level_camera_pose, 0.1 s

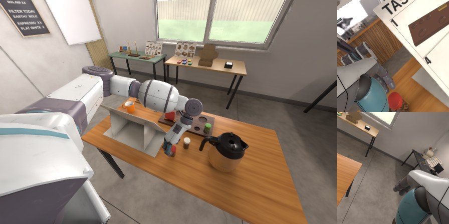R 679 149 -169, 0 100 0, 63 0 77, 119, tips 21 -14 152, 30 130 154, 6 130 155. L 24 556 342, 0 100 0, 64 0 76, 52, tips 21 -21 153, 29 -95 155, 6 -94 154. Base. Head 39 41. Camera 1448, 0 66 75, 100 0 0
R670537208500600500563500577119t500500500i500500500m500500500 L506639336500600500564500576052t500500500i500500500m500500500 B500500500 E500500

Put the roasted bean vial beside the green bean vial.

L506643336500600500564500576052
